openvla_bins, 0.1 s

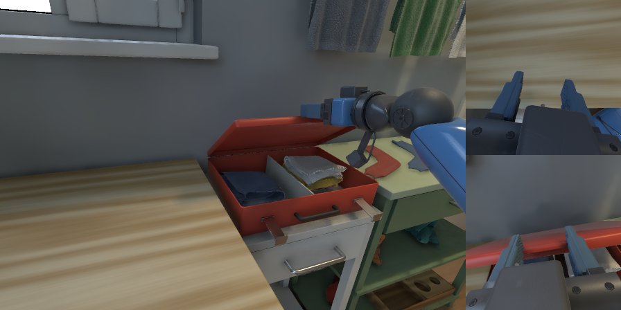R 191 -100 586, -36 -18 92, 93 -9 34, 60. L -169 187 105, -37 53 77, 93 25 28, 55. Base. Camera 1103, 5 -91 -41

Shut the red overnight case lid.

130 138 126 127 128 127 135 128 128 128 128 128 128 149 128 128 128
